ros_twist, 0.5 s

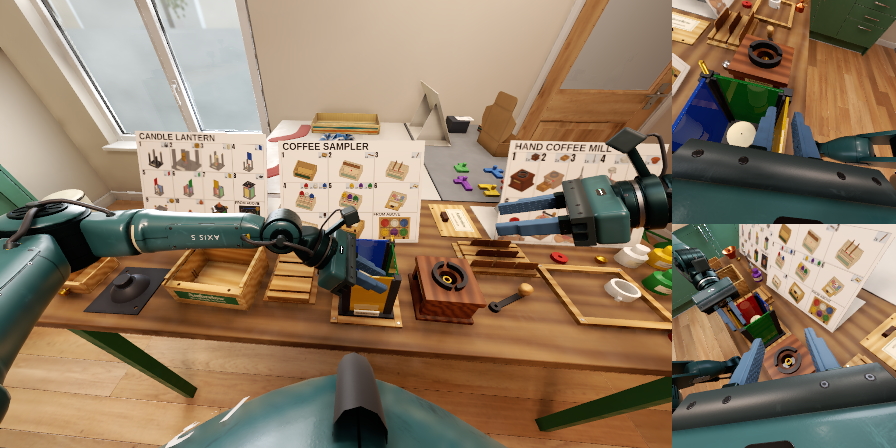R 430 -263 260, 40 74 -55, 88 -47 0, 55. L 378 -58 134, -1 -82 -57, -100 0 1, 22. Base. Camera 114 6 502, 76 5 -65, 7 -100 0

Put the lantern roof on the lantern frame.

right_twist: {linear: {x: 0.000, y: 0.000, z: 0.000}, angular: {x: 0.00, y: 0.00, z: 0.00}}
right_gripper: {position: 0.055}
left_twist: {linear: {x: 0.002, y: 0.061, z: 0.110}, angular: {x: 0.01, y: 0.00, z: 0.20}}
left_gripper: {position: 0.022}
cmd_vel: {linear: {x: 0.000, y: 0.000}, angular: {z: 0.000}}
